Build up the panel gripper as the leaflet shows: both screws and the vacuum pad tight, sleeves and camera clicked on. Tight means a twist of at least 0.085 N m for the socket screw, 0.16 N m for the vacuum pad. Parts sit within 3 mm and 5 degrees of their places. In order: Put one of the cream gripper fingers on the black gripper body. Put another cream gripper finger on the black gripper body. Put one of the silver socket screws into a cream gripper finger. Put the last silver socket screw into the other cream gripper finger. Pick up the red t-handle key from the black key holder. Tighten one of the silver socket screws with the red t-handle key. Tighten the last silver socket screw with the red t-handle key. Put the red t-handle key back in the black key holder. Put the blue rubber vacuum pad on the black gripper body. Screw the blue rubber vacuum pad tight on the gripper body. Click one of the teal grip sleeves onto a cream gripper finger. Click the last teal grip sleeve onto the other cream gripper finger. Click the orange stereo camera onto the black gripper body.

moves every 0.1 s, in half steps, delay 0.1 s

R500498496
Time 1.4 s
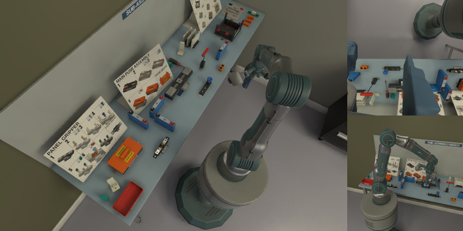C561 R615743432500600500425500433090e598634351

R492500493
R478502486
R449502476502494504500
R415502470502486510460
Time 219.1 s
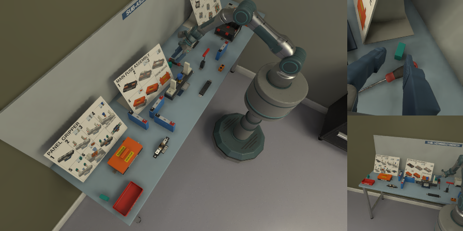C561 R515810545439576478467500594042e611692524

R482532486500508500500
R473540484
R467544487
R467544487
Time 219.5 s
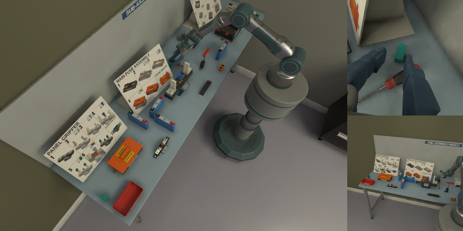C561 R511816543439577481470500595042e608697523

R473534486501502502500
R488518488
R498502492
hold
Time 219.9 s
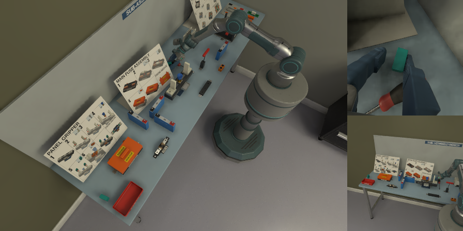C561 R505824541439577481471500596042e604706521

hold
hold
R502498499500500500460
R504498498500500500460
R504498498500500500460
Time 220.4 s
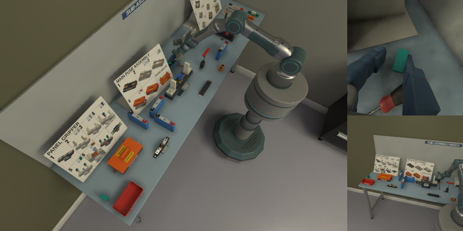C561 R505824540438577482471500596040e604706521

R504496500500500500467
hold
hold
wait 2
R502484499
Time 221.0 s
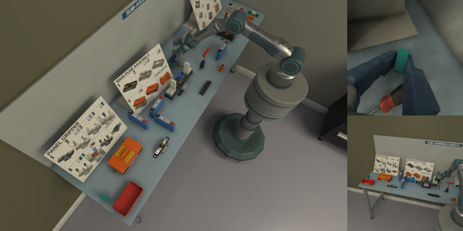C561 R505824540439577482471500596019e604706521

R504470498
R505446497500504500500
R511426495502512499500
R517406490500526496500
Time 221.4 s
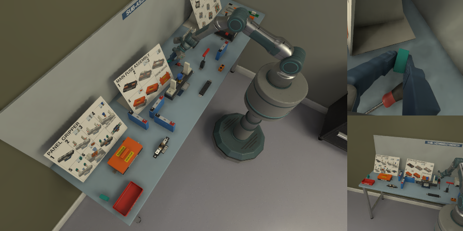C561 R506817540438577483473500596019e605701520

R526396481499538494500
R535394472499544494500
R544400466499544494500
R552406460500542496500
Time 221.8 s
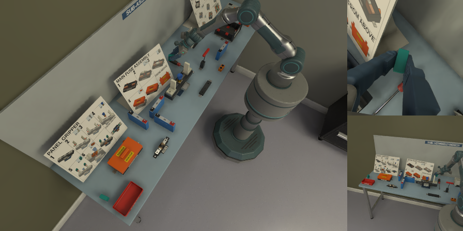C561 R511797536438579500500500600019e611680511

R556410456501540497500
R565416449500540500500
R571422444501538502500
R579432438502538504500
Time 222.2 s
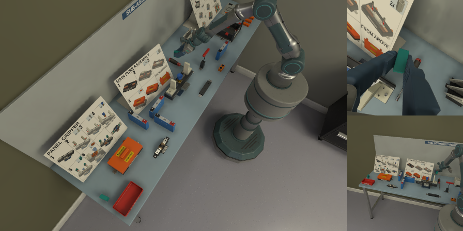C561 R521778527441579518529500596019e622661497

R582446435502536504500
R573474439502530504500
R558502450501522502500
R533522471
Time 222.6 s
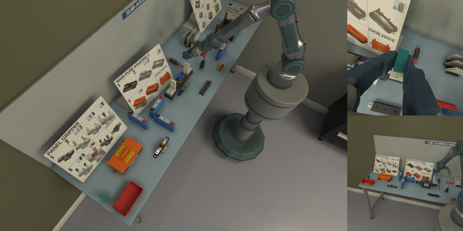C561 R536769514444576532550500587019e634649485

R513524490
R504516500499500498500
hold
hold
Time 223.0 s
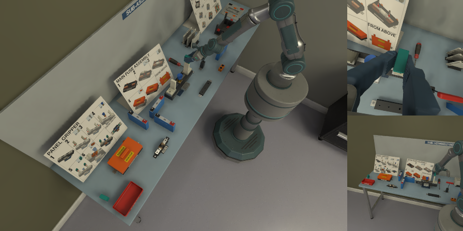C561 R538773512446577534552500585019e633650482

hold
hold
R503502501
R504508500499502498500
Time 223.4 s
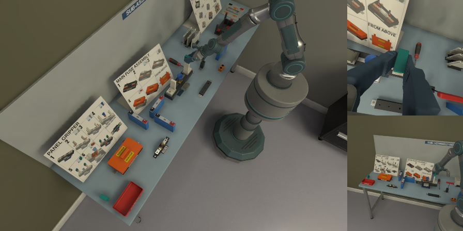C561 R538773512446577534552500585019e633650482

R504510500498502496500
R504510500
R505510502499500498500
R505510502501500497500
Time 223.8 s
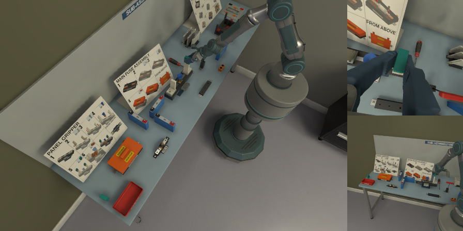C561 R538776512447578534553499585019e631651483

R503508501
R502508499
R504512500
R505514502
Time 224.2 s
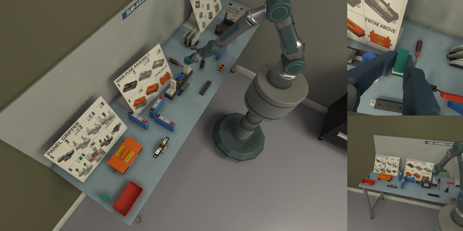C561 R538778512448579534553499585019e630652483

R505510502500500500500
R505504502
hold
hold
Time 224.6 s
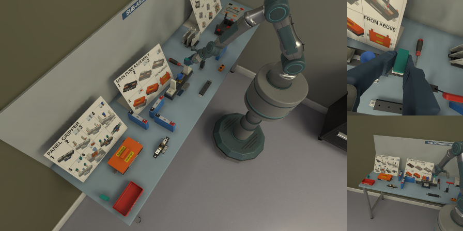C561 R538780512448579534553499585019e628653483

R504512500
R504526500
R503538501
R504540500
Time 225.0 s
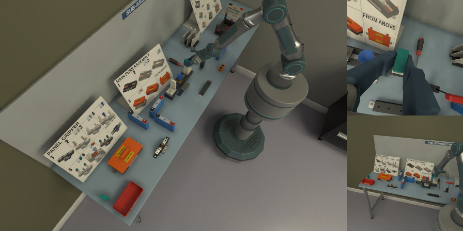C561 R538783512448579534553499585019e627654483

R505534502
R504526500
R504524500
R504528503
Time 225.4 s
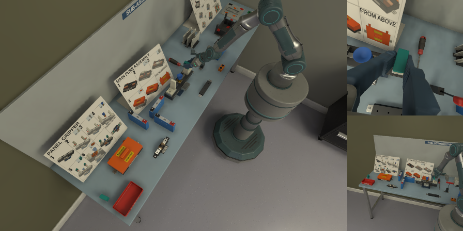C561 R538788512447578534553500585020e623657483

R505530502
hold
hold
R504516500
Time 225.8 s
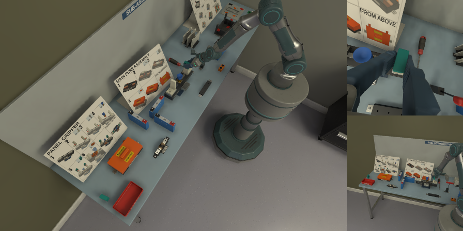C561 R538788512447577534553500585020e622658484

R504506500
R504500500
R504498500
R505496502
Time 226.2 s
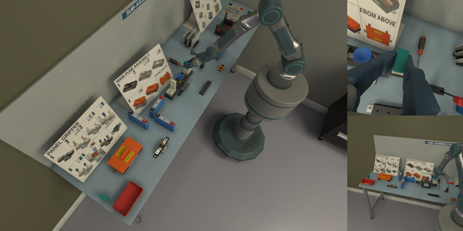C561 R538788512447578534554500584019e623657483

hold
R504494503
hold
hold
R503496501501500497516
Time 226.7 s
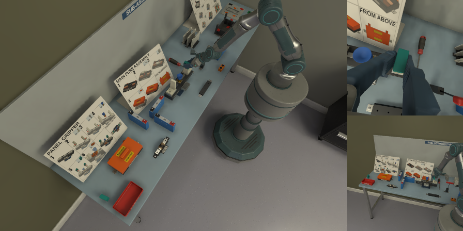C561 R538788512447578534554499584020e623657483

R505498502
R507496506
R509496509
R508494507
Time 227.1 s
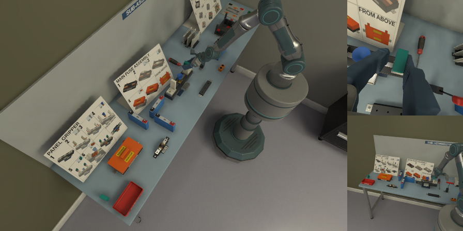C561 R538788512448578534554499584036e623657483

hold
hold
hold
R511490495
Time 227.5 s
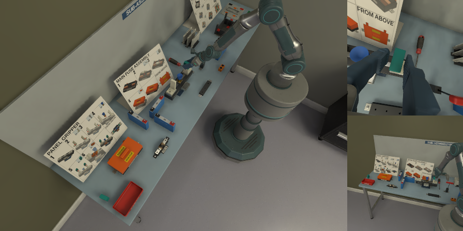C561 R539787513448578534554498584036e624657484

R520482491
R526470485
R530466484
R524468486
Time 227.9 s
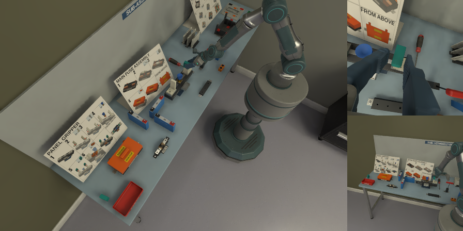C561 R542783511448578534554498584036e627654483

R516470488500496500500
R509470487509484496500
R506466484521470492500
R505468478533452486500
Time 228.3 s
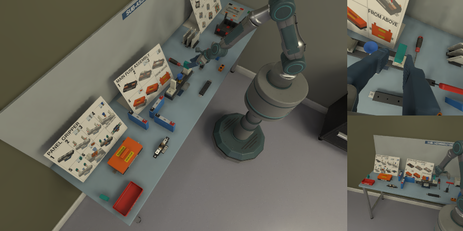C561 R545778508447578534547494588036e633649481

R501472473544436481500
R496480469549428477500
R492488464551426476506
R489494463551428476500
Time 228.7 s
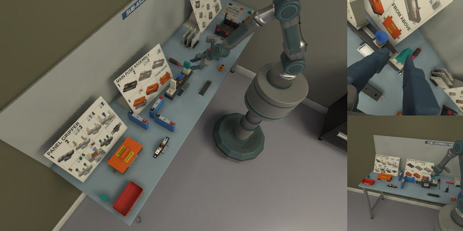C561 R544773503444576532502462593036e636647479

R487500464552428475500
R487502464552428475500
R488506466552428475500
R488506466552428475500
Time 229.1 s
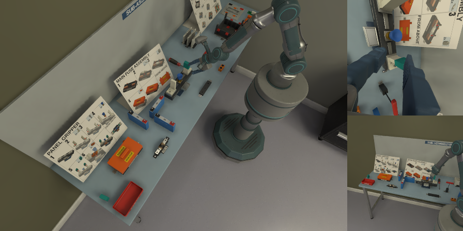C561 R541774495442576530450438561042e635648476

R486508467553428477500
R488510466553428477500
R490512465552428475500
R490512465552428475500
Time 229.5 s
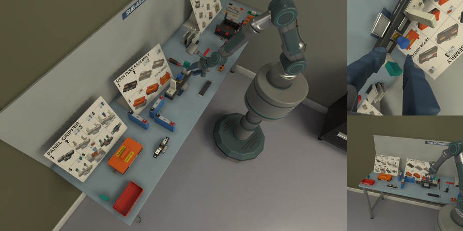C561 R538776489441575529422438502042e632650473

R490510465553428477500
R491512467553428477500
R493512466553428477500
R493512466553430477500
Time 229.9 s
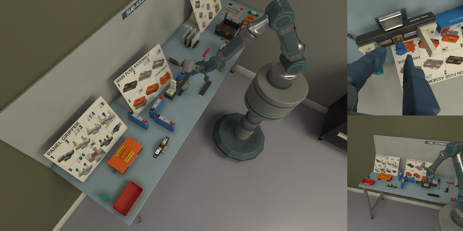C561 R535779482441576527427464442042e629652469

R494512465553430477500
R494514465553428477500
R495512467554428479500
R499512465554428479500
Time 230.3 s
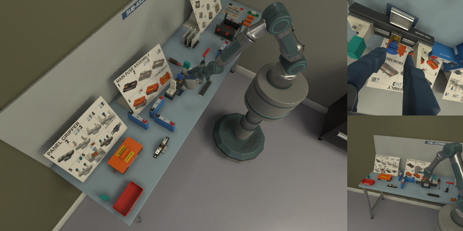C561 R533783475441576526464504407042e626655466

R501512464553428477500
R501510464553428477500
R503510463554428479500
R504508463554428479500
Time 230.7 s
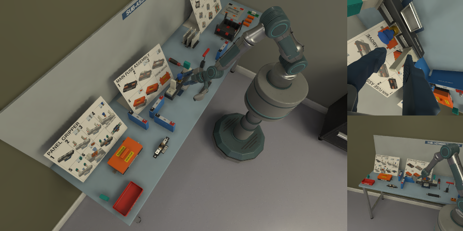C561 R532785467440576525517542411042e624657462

R506508462554428479500
R509506463551430480500
R512506465547436482500
R512502470531460490500
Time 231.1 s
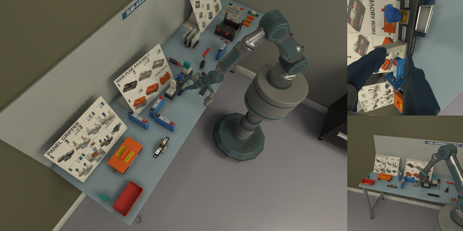C561 R533788460440577523561562451042e623659458

R510502475
R509500482
R508498489
hold
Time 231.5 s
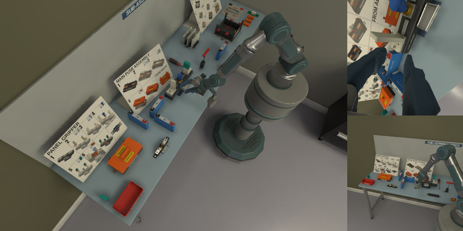C561 R535788455440577523568564465042e624659455

R504498498
hold
hold
hold
B499503500
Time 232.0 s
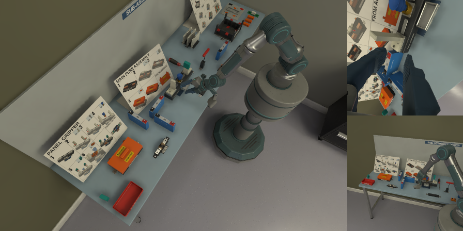C561 R535789455440577523568564465042e624659455

B496510500
B493517500
B490524500
B488531500
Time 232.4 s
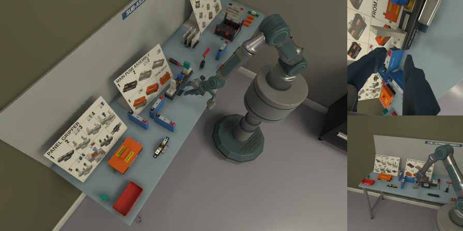C561 R532789450440577523568564465042e622660451

B485538500
B482544500
B480549500
B478554500
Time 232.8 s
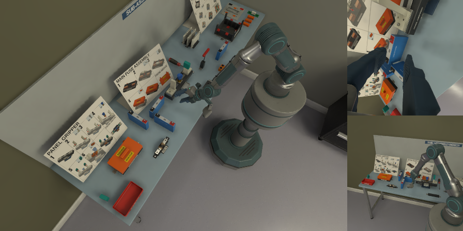C561 R525789435440577523568564465042e615660437

B476559501
B474563501
B473566500
B473569500
